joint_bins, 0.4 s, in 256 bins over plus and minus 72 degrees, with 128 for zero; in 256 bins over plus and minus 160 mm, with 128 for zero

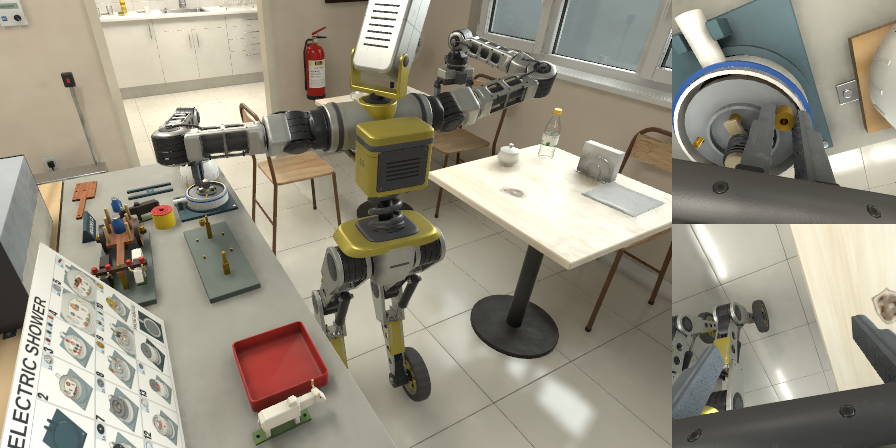R joints 31 104 -9 119 -68 104 -153, 287 -404 241, 0 0 -100, 0 -100 0, 110. L joints 46 90 -51 103 89 -85 77, 352 474 69, 0 0 -100, 90 -44 0, 16. Torso joints 390. Base. Camera -966 478 697, 79 -28 -54, -34 -94 -1

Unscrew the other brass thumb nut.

128 128 128 128 128 128 128 255 127 128 129 128 128 128 110 73 128 128 128 128
